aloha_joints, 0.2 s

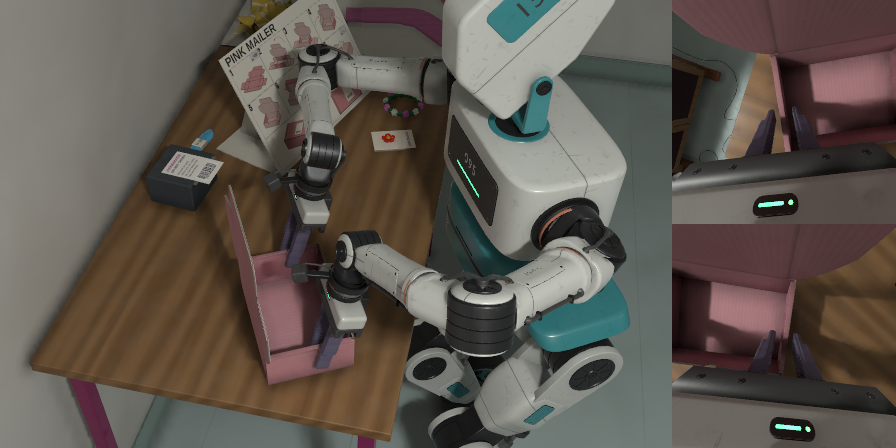R joints 84 37 -83 117 -108 93 79, 450 -120 69, 27 0 -96, 1 -100 1, 32. L joints 116 31 -121 117 -94 63 84, 451 119 57, 27 -1 -96, -1 -100 1, 32. Torso joints 252. Base. Camera 657 975 1247, -19 -69 -70, -96 27 0
[2.018, 0.538, -2.113, 2.042, -1.638, 1.091, 1.475, 0.25, 1.459, 0.637, -1.441, 2.045, -1.892, 1.621, 1.371, 0.25, 0.252, 0.000, 0.000, 0.000]

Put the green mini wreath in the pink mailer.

[2.107, 0.575, -2.075, 2.081, -1.541, 1.144, 1.438, 0.25, 1.526, 0.709, -1.371, 2.118, -1.775, 1.706, 1.401, 0.25, 0.252, 0.000, 0.000, 0.000]
